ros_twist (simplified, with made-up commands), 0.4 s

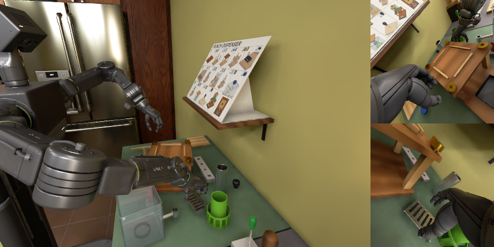R 595 -222 46, 6 0 -100, 93 36 5, 62, tips 13 2 105, 20 76 105, 5 76 105, -8 34 56, -18 33 50. L 493 99 208, 0 0 -100, -87 50 0, 23, tips 13 -21 105, 20 -57 105, 5 -57 105, -9 -34 56, -18 -32 50. Base. Camera 412 -735 549, 26 90 -36, 96 -29 -2

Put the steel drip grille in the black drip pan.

right_twist: {linear: {x: -0.002, y: -0.001, z: -0.018}, angular: {x: 0.01, y: -0.01, z: -0.26}}
right_gripper: {position: 0.062}
right_thumb: {thumb_x: 0.000, thumb_y: 0.000, thumb_z: 0.000}
right_index: {index_x: 0.000, index_y: 0.000, index_z: 0.000}
right_middle: {middle_x: 0.000, middle_y: 0.000, middle_z: 0.000}
right_ring: {ring_x: 0.000, ring_y: 0.000, ring_z: 0.000}
right_little: {little_x: 0.000, little_y: 0.000, little_z: 0.000}
left_twist: {linear: {x: 0.000, y: 0.000, z: 0.000}, angular: {x: 0.00, y: 0.00, z: 0.00}}
left_gripper: {position: 0.023}
left_thumb: {thumb_x: 0.000, thumb_y: 0.000, thumb_z: 0.000}
left_index: {index_x: 0.000, index_y: 0.000, index_z: 0.000}
left_middle: {middle_x: 0.000, middle_y: 0.000, middle_z: 0.000}
left_ring: {ring_x: 0.000, ring_y: 0.000, ring_z: 0.000}
left_little: {little_x: 0.000, little_y: 0.000, little_z: 0.000}
cmd_vel: {linear: {x: 0.000, y: 0.000}, angular: {z: 0.000}}
